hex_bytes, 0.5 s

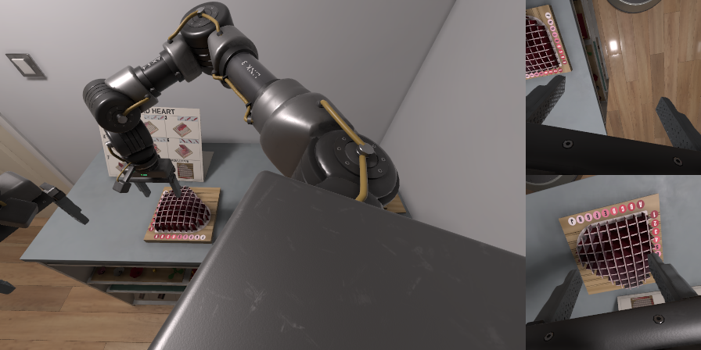R -293 516 381, 0 100 0, -100 0 2, 80. L -345 337 140, 0 100 0, -41 0 -91, 110. Base. Head -66 49. Camera 731, 0 75 66, 100 0 0

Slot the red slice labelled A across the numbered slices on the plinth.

done
